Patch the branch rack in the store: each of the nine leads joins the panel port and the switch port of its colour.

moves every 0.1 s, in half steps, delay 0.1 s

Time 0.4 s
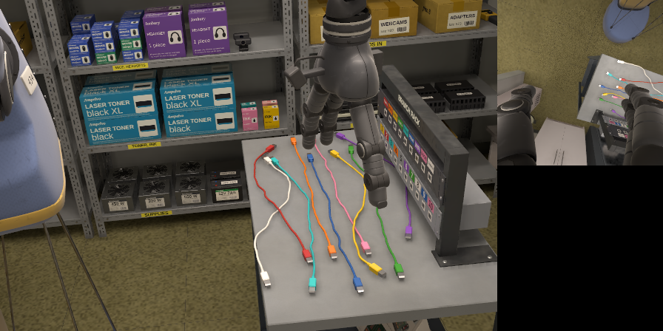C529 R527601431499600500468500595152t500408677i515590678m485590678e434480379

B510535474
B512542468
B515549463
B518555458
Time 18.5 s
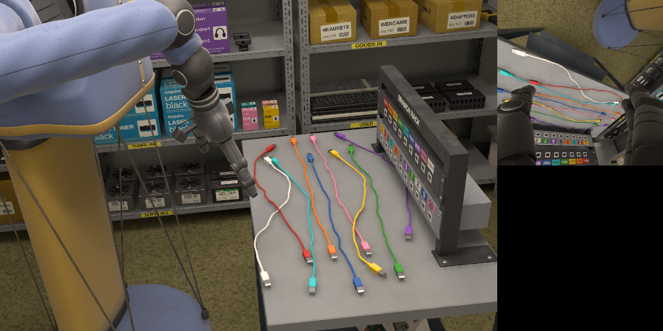C529 R479649523515595528449483584152t500408677i515590678m485590678e384561430

R497490501493492502500e508476501
R496488501493492502500e509476503
R496488501493492502500e508478503
R498488499493494502500e511476506
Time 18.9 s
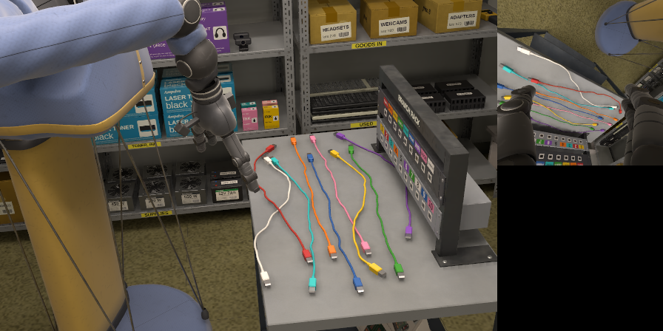C529 R479648522512596525444485582152t500408677i515590678m485590678e388555431

R497488497492494504500e509478503
R497486495493494502500e506474506
R497486497493494502500e503476503
R495488496493494502500e504476506
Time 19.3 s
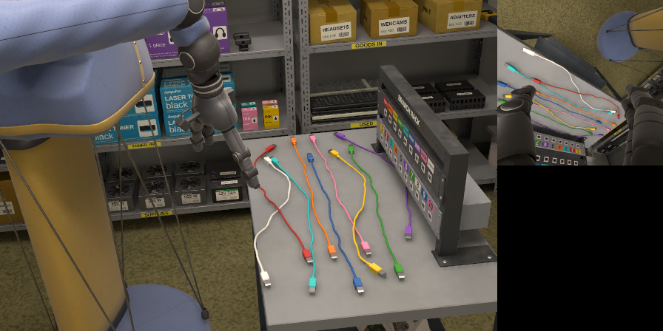C529 R479646521509597521441488580152t500408677i515590678m485590678e391549432

R495488496495494503500e501478504
R496486494495494503500e502476507
R496486492493496502500e501478504
R496488492493496502500e504478508
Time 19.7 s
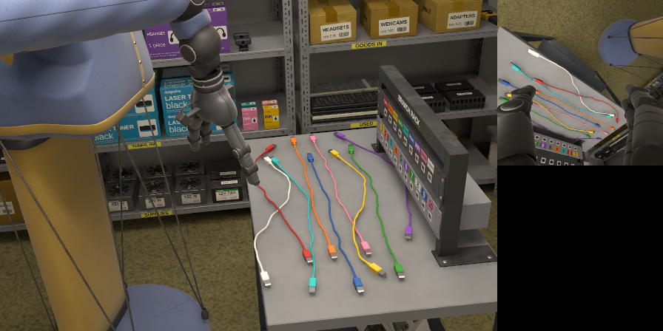C529 R478643519507598518437490577152t500408677i515590678m485590678e392543434

R496488494493496502500e501480504
R496486494493496502500e501480504
R494488494493496502500e499482504
R494488492495498503500e496482505
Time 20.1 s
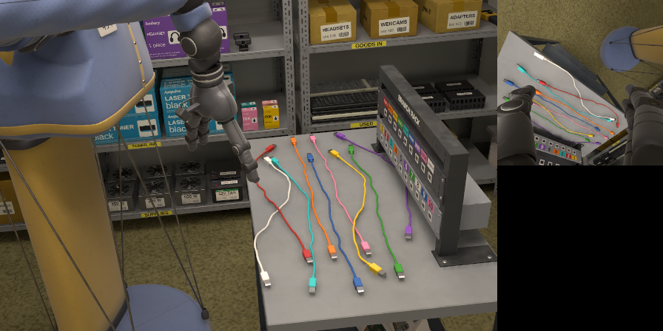C529 R477641517505599513435493576152t500408677i515590678m485590678e394538435

R494488492495498503500e496482505
R496486492495498503500e498482506
R496488494493496502500e499480504
R496488494e496484505
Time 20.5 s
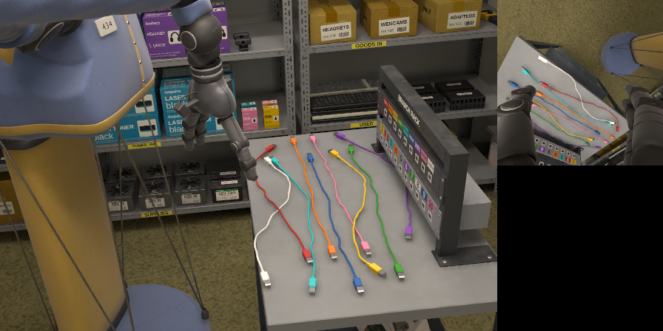C529 R476639515503599510434495575152t500408677i515590678m485590678e394533437

R496488494496498501500e494486504
R494488492496498501500e494490504
R494488494495498503500e497488503
R496490494e496488505
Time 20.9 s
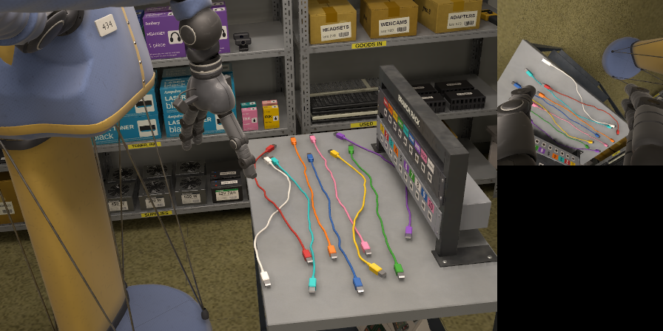C529 R476637512502600507433497574152t500408677i515590678m485590678e394528438

R497490495496500501500
R495490496496498501500
R495490496496498501500e495492503
R495492496e492490504
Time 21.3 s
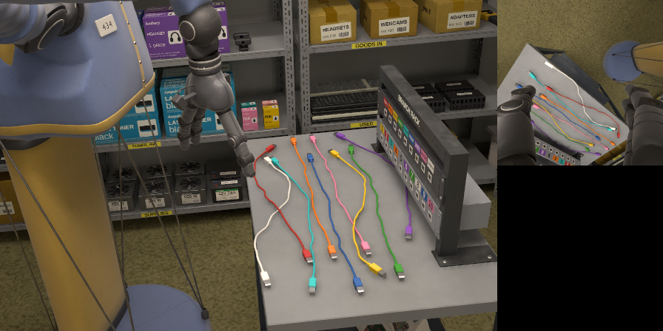C529 R475636511501600504432498573152t500408677i515590678m485590678e394525439

R497492497497500501500
R497492497497500501500
R497492497
R496492499497500501500
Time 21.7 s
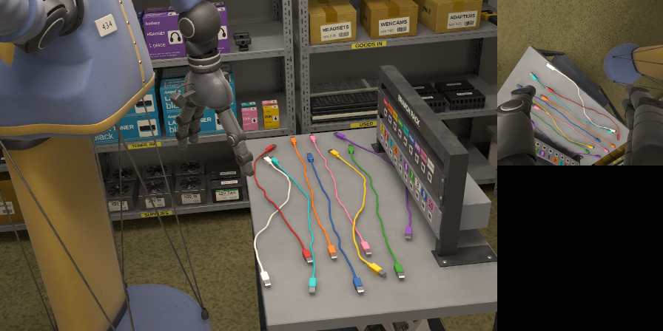C529 R475635510501600502432499573152t500408677i515590678m485590678e394522440

R496494499e495494503
R498494499498498499500
R497494501498498499500
R497494501
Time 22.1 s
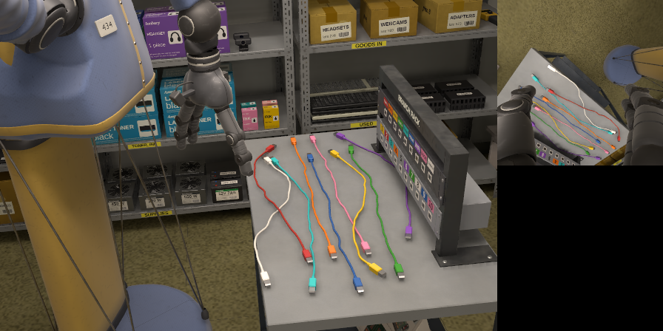C529 R474634508500600501431499573152t500408677i515590678m485590678e393521441

R497496501
hold
hold
R504498508t500502500i500498500m500498500
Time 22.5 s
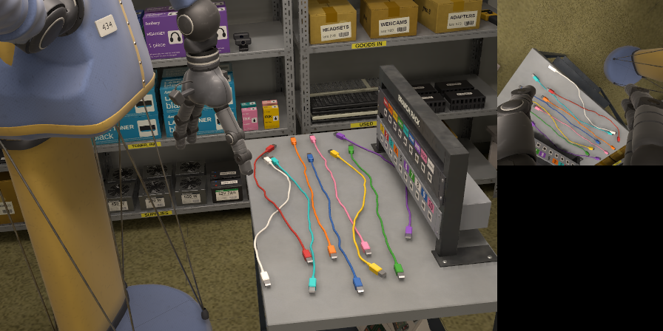C529 R474634508500600501431500572152t500408677i515590678m485590678e393521441

R510500514t500511500i500489500m500489500
R521504524t500512500i500488500m500488500
R531508534t500510499i500490499m500490499e549482518
R541512548498498499500t500508499i500490499m500490499
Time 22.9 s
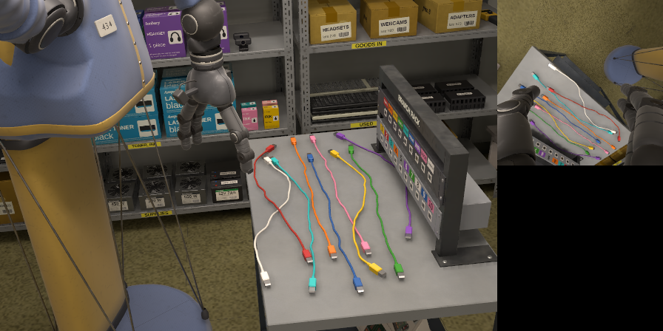C529 R475634509500600501431500572144t500416677i515582679m485582679e397519442

R547514556500496500500t500506500i500489500m500489500
R550516565500492500500t500506500i500488500m500488500
R550516565501490498500t500507500i500488500m500488500e582506526
R547516568501486498500t500507500i500488500m500488500e582522521
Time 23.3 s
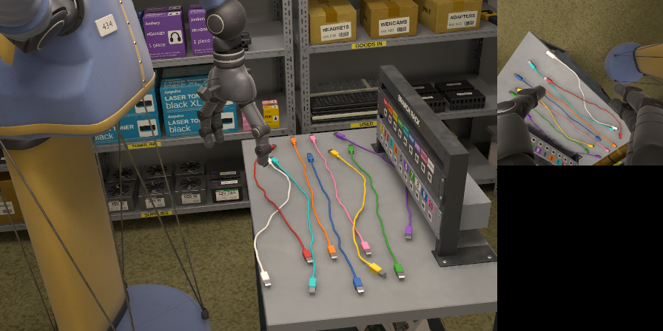C529 R486638521499600500429500570117t500427677i515567678m485567678e415513449

R544518570503486499500t500508500i500488500m500488500e576520524
R542518571503486499500t500508500i500488500m500488500e575508534
R540516575501486498500t500509500i500488500m500488500e574498538
R535518577501486498500t500509500i500488500m500488500e575502542
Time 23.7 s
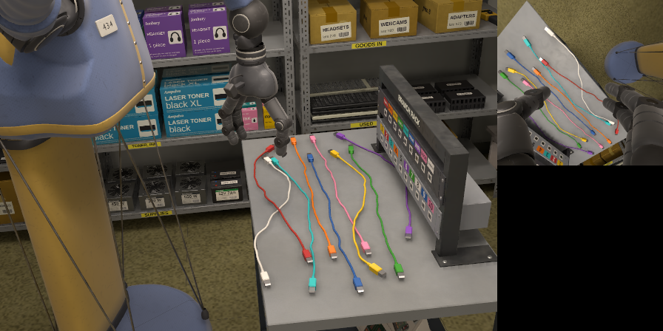C529 R496642534500600500422500563093t500437677i515552678m485552678e434515457

R535518577501486498500t500510500i500488500m500488500e572504543
R531518576503486499500t500509500i500488500m500488500e568506544
R529518577503486499500t500511500i500488500m500488500e567508546
R526518579501486498500t500512500i500488500m500488500e566510548
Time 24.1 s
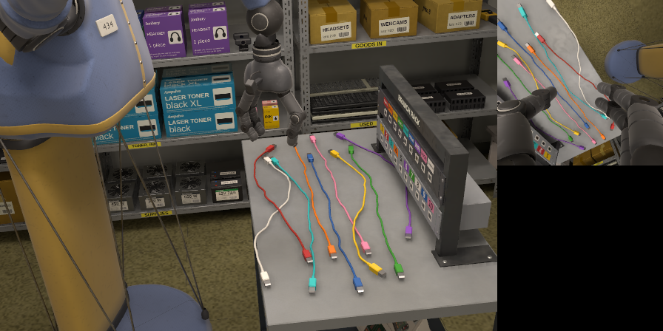C529 R503646548500600500417500556070t500447677i515539678m485539678e450514468

R524518580501486498500t500512500i500488500m500488500e565510551
R521518581501486498500t500512500i500495500m500495500e561510552
R519518582503484499500t500512500i500495500m500495500e560512554
R516520584503486499500t500512500e557514555
